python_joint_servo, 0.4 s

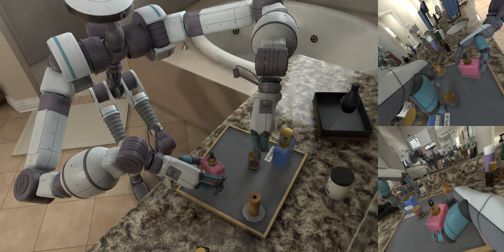R joints 89 38 -45 111 -118 57 -109, 781 25 59, -6 79 -60, 100 7 0, 67, tips 21 13 153, 30 100 154, 6 101 154. L joints 143 51 -98 97 99 -57 6, 820 172 113, 0 -2 -100, -75 66 -2, 33, tips 21 -21 153, 21 -95 155, 9 -55 93. Torso joints 292. Camera 1270 -264 809, -65 31 -69, 52 85 -10
right.servo_j([1.552, 0.656, -0.777, 1.932, -2.054, 0.990, -1.897])
right.gripper.move(0.067)
right.move_thumb(0.021, 0.013, 0.153)
right.move_index(0.030, 0.100, 0.154)
right.move_middle(0.006, 0.101, 0.154)
left.servo_j([2.492, 0.884, -1.703, 1.689, 1.723, -0.989, 0.098])
left.gripper.move(0.033)
left.move_thumb(0.021, -0.021, 0.153)
left.move_index(0.021, -0.095, 0.155)
left.move_middle(0.009, -0.055, 0.093)
torso.move(0.292)

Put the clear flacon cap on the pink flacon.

right.servo_j([1.552, 0.656, -0.777, 1.932, -2.055, 0.989, -1.897])
right.gripper.move(0.052)
right.move_thumb(0.022, 0.032, 0.151)
right.move_index(0.029, 0.088, 0.153)
right.move_middle(0.006, 0.094, 0.152)
left.servo_j([2.480, 0.888, -1.705, 1.697, 1.708, -0.979, 0.101])
left.gripper.move(0.034)
left.move_index(0.021, -0.096, 0.155)
